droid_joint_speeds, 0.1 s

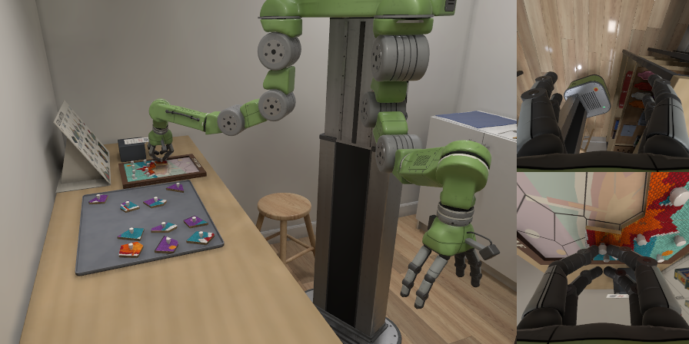R joints 67 3 52 44 7 -93 -17, 216 -750 55, -19 -46 -87, 93 -37 0, 8, tips 18 -12 147, 18 12 147, -18 8 145, -18 -8 145. L joints 46 -29 80 61 123 144 -124, 336 464 97, 0 0 -100, 93 -36 0, 126, tips 18 74 147, 18 -74 147, -18 -74 147, -18 74 147. Torso joints 712. Base. Camera 1050 674 601, -66 -66 -37, -71 71 -1

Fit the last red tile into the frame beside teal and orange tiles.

[0.00, 0.00, -0.03, -0.01, -0.03, 0.05, 0.00, 1.00, 0.000, 0.000, 0.000, 0.000, 0.000, 0.000, 0.000, -0.011, -0.011, 0.000, 0.000, 0.000, 0.00, 0.00, 0.00, 0.00, 0.00, 0.00, 0.00, 0.00, 0.000, 0.000, 0.000, 0.000, 0.000, 0.000, 0.000, 0.000, 0.000, 0.000, 0.000, 0.000, 0.000, 0.000, 0.000, 0.00]
